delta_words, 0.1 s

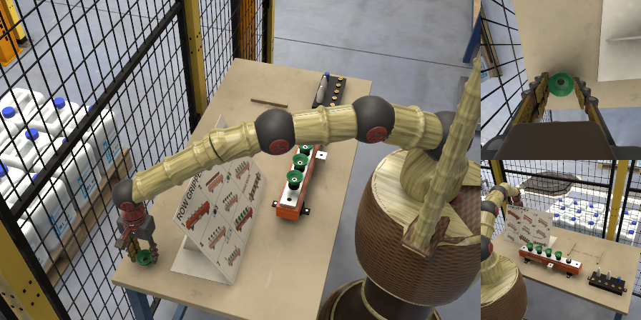R -311 1281 845, 0 100 0, 95 0 -31, 47. Base. Camera 2136, -2 72 69, 100 2 0

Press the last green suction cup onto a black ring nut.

R right 5 up 19 away 19 tipaway 0 close 9
